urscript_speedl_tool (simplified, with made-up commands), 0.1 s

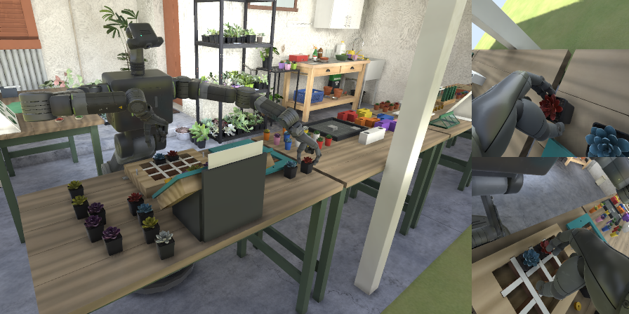R -320 471 1172, 0 100 0, 42 0 91, 57, tips 15 11 124, 24 83 126, 6 83 125, -10 40 64, -22 39 55. L 343 573 1239, 0 100 0, -100 0 3, 50, tips 15 -13 124, 24 -79 126, 6 -78 125, -10 -40 62, -21 -40 55. Base. Camera 627, 1 41 91, 100 -3 0

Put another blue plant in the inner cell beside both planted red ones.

right: speedl(in_tool([-0.111, -0.166, -0.015, 0.01, 0.00, 0.68]), a=5)
right: rq_move(103)
right: set_thumb([0.000, 0.000, 0.000])
right: set_index([0.000, 0.000, 0.000])
right: set_middle([0.000, 0.000, 0.000])
right: set_ring([0.001, 0.001, 0.011])
right: set_little([-0.002, 0.001, 0.010])
left: speedl(in_tool([-0.001, 0.003, -0.104, 0.00, 0.00, 0.00]), a=5)
left: rq_move(160)
left: set_thumb([0.000, 0.000, 0.000])
left: set_index([0.000, 0.000, 0.000])
left: set_middle([0.000, 0.000, 0.000])
left: set_ring([0.001, -0.005, -0.012])
left: set_little([-0.003, 0.001, -0.012])
set_base([0.000, 0.000, 0.00])
